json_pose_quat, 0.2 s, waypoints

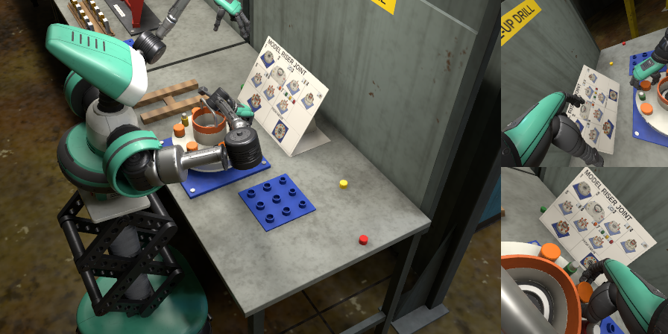R 481 14 961, 1 -1 -100, 96 27 0, 38, tips 14 20 124, 24 72 125, 6 75 125, -10 43 56, -22 42 51. L 577 250 1209, 0 1 -100, -65 76 1, 96, tips 15 12 123, 23 -106 124, 7 -106 125, -10 -40 66, -22 -39 60. Base. Camera -206 -1309 2220, 35 63 -70, 87 -49 -1
{"right": {"position": [0.481, 0.014, 0.961], "rotation": [0.006, 0.604, 0.797, -0.001], "gripper": 0.038, "thumb": [0.014, 0.020, 0.124], "index": [0.024, 0.072, 0.125], "middle": [0.006, 0.075, 0.125], "ring": [-0.010, 0.043, 0.056], "little": [-0.022, 0.042, 0.051]}, "left": {"position": [0.577, 0.250, 1.209], "rotation": [0.001, 0.344, -0.939, -0.004], "gripper": 0.096, "thumb": [0.015, 0.012, 0.123], "index": [0.023, -0.106, 0.124], "middle": [0.007, -0.106, 0.125], "ring": [-0.010, -0.040, 0.066], "little": [-0.022, -0.039, 0.060]}, "base": [0.000, 0.000, 0.000]}

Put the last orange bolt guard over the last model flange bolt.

{"right": {"position": [0.485, 0.001, 0.981], "gripper": 0.050, "thumb": [0.014, 0.014, 0.124], "index": [0.024, 0.080, 0.125], "middle": [0.006, 0.080, 0.125], "ring": [-0.010, 0.042, 0.059], "little": [-0.022, 0.041, 0.054]}, "left": {"position": [0.577, 0.249, 1.210], "rotation": [0.006, 0.344, -0.939, -0.005], "thumb": [0.016, 0.012, 0.123], "middle": [0.007, -0.107, 0.125], "little": [-0.021, -0.039, 0.060]}}
